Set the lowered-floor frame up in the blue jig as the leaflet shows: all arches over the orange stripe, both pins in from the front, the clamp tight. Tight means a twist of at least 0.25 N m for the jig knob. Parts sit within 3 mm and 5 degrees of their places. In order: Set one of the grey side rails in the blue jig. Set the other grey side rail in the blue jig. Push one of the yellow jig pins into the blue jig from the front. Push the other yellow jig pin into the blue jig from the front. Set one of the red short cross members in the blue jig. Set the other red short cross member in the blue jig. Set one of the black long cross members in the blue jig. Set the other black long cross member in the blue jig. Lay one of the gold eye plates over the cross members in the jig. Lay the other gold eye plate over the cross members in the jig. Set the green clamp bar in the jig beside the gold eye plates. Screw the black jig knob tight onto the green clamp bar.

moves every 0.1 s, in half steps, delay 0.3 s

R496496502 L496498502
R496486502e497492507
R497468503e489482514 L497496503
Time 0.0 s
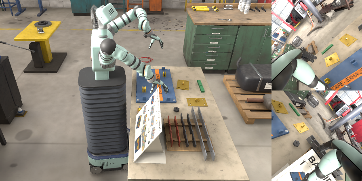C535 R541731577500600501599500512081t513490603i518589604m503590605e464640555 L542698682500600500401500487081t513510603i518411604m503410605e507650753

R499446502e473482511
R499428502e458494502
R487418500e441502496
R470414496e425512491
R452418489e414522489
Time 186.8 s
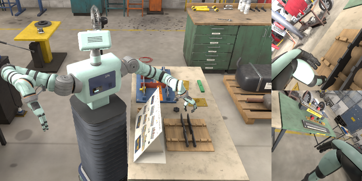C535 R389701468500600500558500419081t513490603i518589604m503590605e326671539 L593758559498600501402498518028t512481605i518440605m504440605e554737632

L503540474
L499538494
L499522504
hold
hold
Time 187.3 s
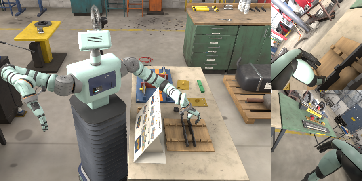C535 R389701467500600500558500419081t513490603i518589604m503590605e326671539 L596765540500600501400500501028t512481605i518440605m504440605e555741611

hold
hold
hold
L499498504
L499498507
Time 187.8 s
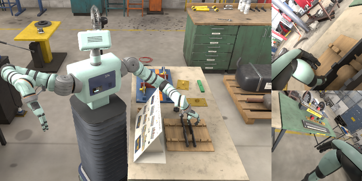C535 R389701468500600500558500419081t513490603i518589604m503590605e326671539 L596768540500600500400500502028t512481605i518440605m504440605e554742611

hold
hold
L499510502
L500526503499500502500
L500536503
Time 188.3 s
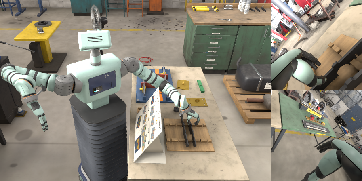C535 R389701468500600500558500419081t513490603i518589604m503590605e326671539 L596769541500600500400500502028t512481605i518440605m504440605e554742612

L500538503
L499532502
L499522502
L499510502
hold
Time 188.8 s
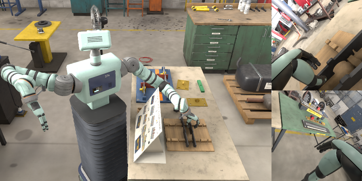C535 R389701468500600500558500419081t513490603i518589604m503590605e326671539 L596775541499600500400499502028t512481605i518440605m504440605e553744613

hold
hold
Lt500487500i500509501m500511501
Lt501483499i500510500
Li500512499m500512500
Li499512497m500507499
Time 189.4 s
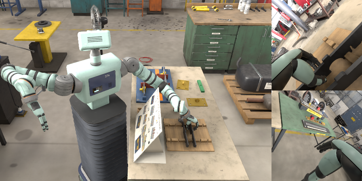C535 R389701468500600500558500419081t513490603i518589604m503590605e326671539 L596780541499600500400499502028t512481605i518440605m504440605e552744613

Lt501493498
Lt501490497i499512496m500505497
Lt501486495i499515494m500506496
Lt502482493i499517492m500507495
Lt502478490i498518490m500507496
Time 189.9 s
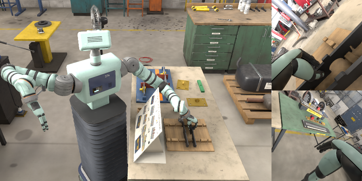C535 R389701468500600500558500419081t513490603i518589604m503590605e326671539 L596780541499600500400499502003t513468605i518453605m504452606e552744613

Lt502476489
Lt503473487i498518490m501506498
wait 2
L499492502
L499486502
L500476500
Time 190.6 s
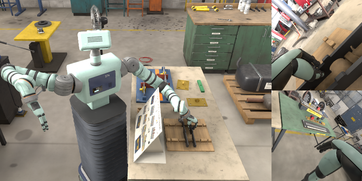C535 R389701468500600500558500419081t513490603i518589604m503590605e326671539 L596780541499600500400499501000t513468605i519456604m503455605e552744613

L499468502
L497462503
L499456502e510488498
L499462502e510488498
L499472502e505494497
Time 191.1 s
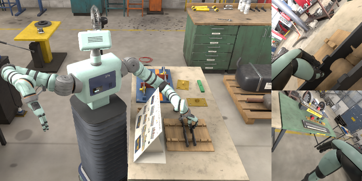C535 R390701468500600500558500419081t513490603i518589604m503590605e326671539 L596777541499600500400499501000t513468605i519456604m504455605e553744613

L499482502e503496497
Lt501494498i498503498m500501499e501498498
L499492502t502490497i497505497
Lt503486495i497507496
L499492502t504482492i499511494m500504498
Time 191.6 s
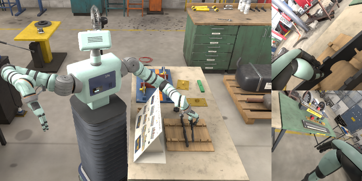C535 R389701468500600500558500419081t513490603i518589604m503590605e326671539 L596770541499600500400499502001t512468605i519456604m504454606e554742613

L499490502t502491496i500506497m500502499
L499480502t501497499i501503499m500500501
L499472502t501499500i501502500m500499501
Lt501499500
hold
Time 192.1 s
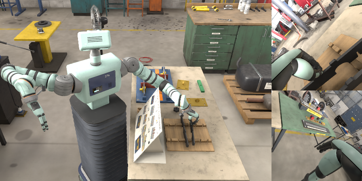C535 R389701468500600500558500419081t513490603i518589604m503590605e326671539 L596768541499600500400499502000t513463603i516456603m503456604e554742612

L499496502t500504501i500496502m500497500
Lt500509501i500490502m500492500
L499498502500502500500t500514500i500486501m500487500
L500502500500506500500t500513500i500488500m500488500
L500502500500506500500
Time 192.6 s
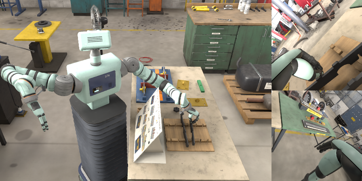C535 R389701468500600500558500419081t513490603i518589604m503590605e326671539 L596765541499600500400499502000t513465604i517456604m503455605e555741612

L499502502500506500500m500497500
L498502499498508499500
L498500499498506499500
L499500502500504500500
L500498500500504500500
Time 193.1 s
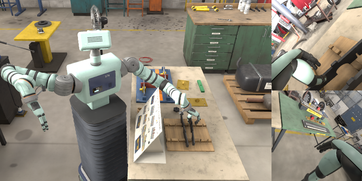C535 R389701468500600500558500419081t513490603i518589604m503590605e326671539 L596766541499600500400499506027t513481604i517441605m503440605e555741613

hold
L499496502
hold
L499498502
L499504502
L500514503
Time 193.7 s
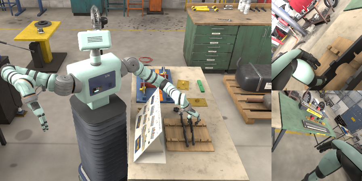C535 R389701468500600500558500419081t513490603i518589604m503590605e326671539 L596767540500600500401500510028t513481604i517441605m503440605e555740614

L500524503
L500530503
L500526503
L499518502500500500500
L499510502
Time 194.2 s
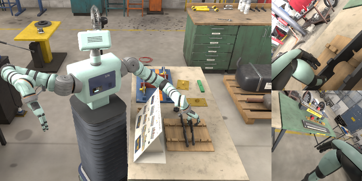C535 R389701468500600500558500419081t513490603i518589604m503590605e326671539 L596771540500600500401500510028t513481604i517441605m503440605e554741614

hold
hold
Lt500498500i500502500m500502500
Lt500484499i501509500m500510501
Lt500483499i501511500m500510501
Li500512499m500511500
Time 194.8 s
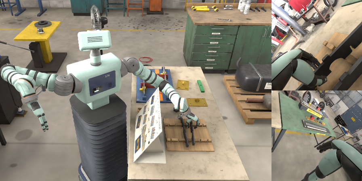C535 R389701468500600500558500419081t513490603i518589604m503590605e326671539 L596775540500600500401500510028t513481604i517441605m503440605e553743615

Li499511497m500507499
Lt501493499i499510497m500505499
Lt502489497i499514494m500506498
Lt502485495i499516493m500507497
Lt503482493i498517491m501508496
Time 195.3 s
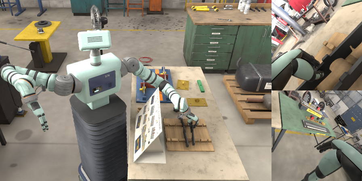C535 R389701468500600500558500419081t513490603i518589604m503590605e326671539 L596775540500600500401500510003t513468604i518452605m503452606e553743615

Lt503478490i499518490
L500498503t503477489m501507495
Lt503475488i498518490
hold
L500492500
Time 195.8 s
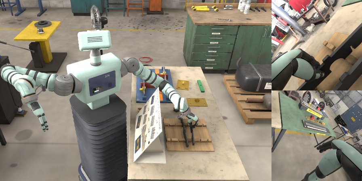C535 R389701468500600500558500419081t513490603i518589604m503590605e326671539 L596775540500600500401500510001t513468605i517456604m504455605e553743615

L500488500
L500480500
L499472502
L497466503
L497460503t501491497i497503498m499501501
